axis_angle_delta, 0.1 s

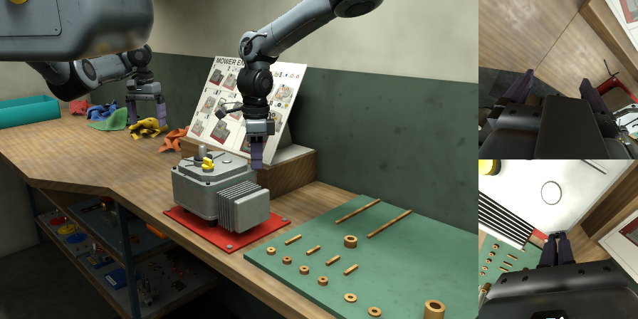R 437 -183 144, -1 0 -100, 94 34 -1, 9. L 590 229 193, 0 0 -100, 0 -100 0, 94. Base. Camera -512 -499 521, 88 34 -34, 34 -94 -4

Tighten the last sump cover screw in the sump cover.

right position: -0.4 0.0 0.1; rotation: 0.00 0.00 -1.00 28.3; gripper: 0.6
left position: 0.0 0.0 0.0
base: 0.0 0.0 0.0
